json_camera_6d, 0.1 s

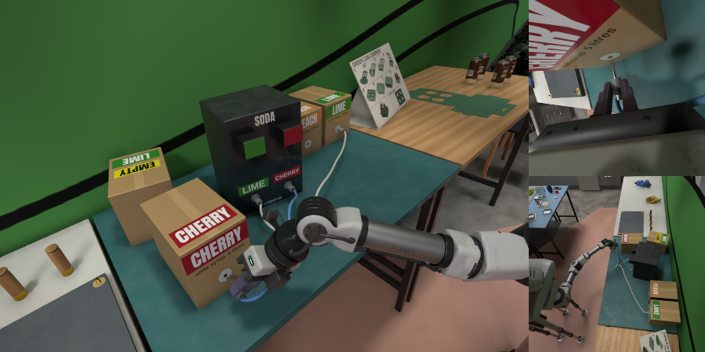R -47 226 582, -60 68 44, 69 15 71, 17. Camera 559, -9 -83 -55
{"arm": {"position": [-0.047, 0.226, 0.582], "rotation": [-0.409, -0.721, 0.559, 0.692, 0.155, 0.705], "gripper": 0.017}}

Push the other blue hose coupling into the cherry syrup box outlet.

{"arm": {"position": [-0.052, 0.222, 0.587], "rotation": [-0.401, -0.725, 0.560, 0.696, 0.157, 0.701], "gripper": 0.000}}
